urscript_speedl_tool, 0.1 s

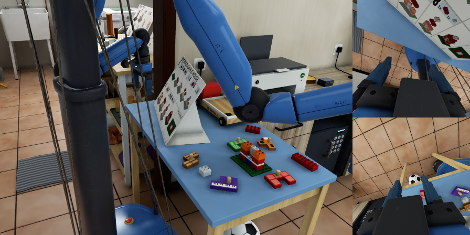R 505 438 601, 0 100 -1, -96 0 -28, 52. L -137 458 1169, 0 100 0, 61 0 -79, 94. Base. Camera 631, 1 45 89, 100 -3 0

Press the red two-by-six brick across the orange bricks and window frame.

speedl(in_tool([-0.059, -0.015, -0.001, 0.00, -0.01, -0.04]), a=5) # right
rq_move(114) # right
speedl(in_tool([0.000, 0.000, 0.000, 0.00, 0.00, 0.00]), a=5) # left
rq_move(0) # left
set_base([0.000, 0.000, 0.00])
